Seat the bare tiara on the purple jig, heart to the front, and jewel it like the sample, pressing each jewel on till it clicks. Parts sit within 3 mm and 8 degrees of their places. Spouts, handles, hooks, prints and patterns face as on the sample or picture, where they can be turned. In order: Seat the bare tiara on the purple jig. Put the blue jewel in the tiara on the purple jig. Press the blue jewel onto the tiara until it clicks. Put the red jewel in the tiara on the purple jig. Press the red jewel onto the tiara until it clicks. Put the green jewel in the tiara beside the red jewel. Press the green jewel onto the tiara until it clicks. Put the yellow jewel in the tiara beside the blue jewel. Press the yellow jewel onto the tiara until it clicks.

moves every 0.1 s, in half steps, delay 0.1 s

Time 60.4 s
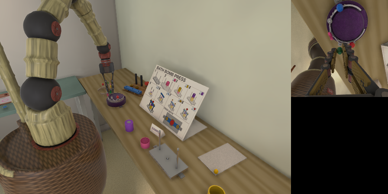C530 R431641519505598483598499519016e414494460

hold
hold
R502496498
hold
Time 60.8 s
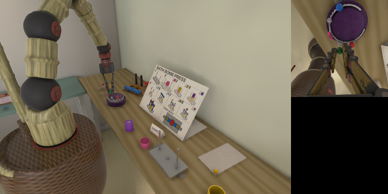C530 R431641518505598483598499519016e414494460

hold
R500510496
R500524496502500500500
R500528496
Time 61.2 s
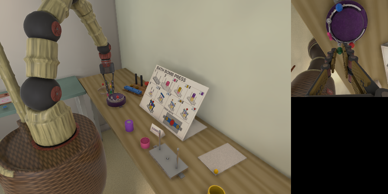C530 R431643518504598483598499519016e414496461

R500520498
R500514496
R500512496
R500506496
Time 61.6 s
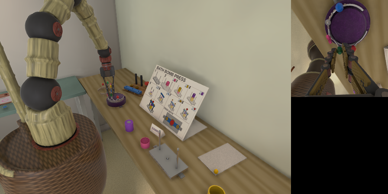C530 R431647518505598483598499519016e415497463

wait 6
R500496496
hold
hold
R500496498500500500510
R500496498500500500507
hold
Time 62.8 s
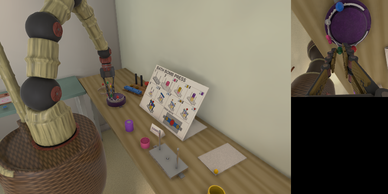C530 R431648518505598483598499519016e415498463

hold
hold
hold
R500490496
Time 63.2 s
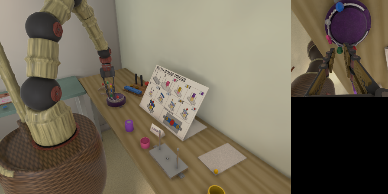C530 R431648518505598483598499519023e415498463

R500476496
R502470496506500501477
R505476494514500505500
R507486491521500506500
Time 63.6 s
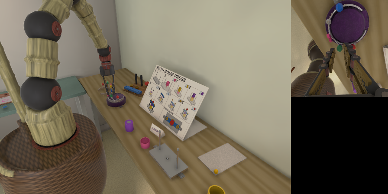C530 R432644518503599487598499519023e415494459

R505494494523500506500
R502500498518500504500
R500504498510500503500
R498506500
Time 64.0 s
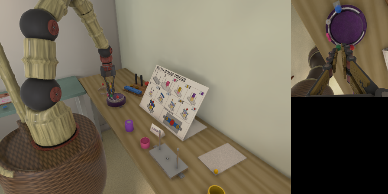C530 R432644517500600500598500519002e416491455

R498508500
R500512496
R499514494
R499518494
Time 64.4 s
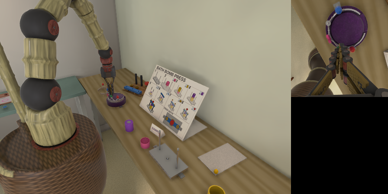C530 R432646518500600500598500519000e417492455

R499524494
R499528492
R499530492
R499532492
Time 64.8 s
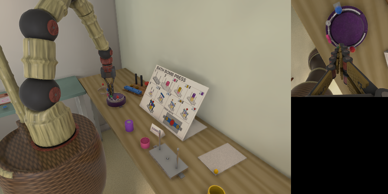C530 R432646518500600501598500519000e417493456

hold
hold
R499502494
R503474492498500498531
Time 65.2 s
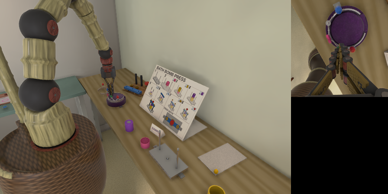C530 R432646518499600500598501519000e417493457

R524454472500500498500
R547446442
R567464416
R577486411500498500500
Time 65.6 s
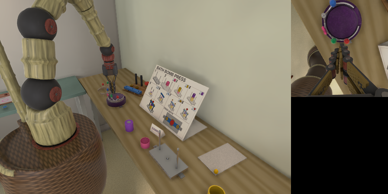C530 R438639511500600500598500519001e418488449

R581502413
R581504417
R581504413
R581500411
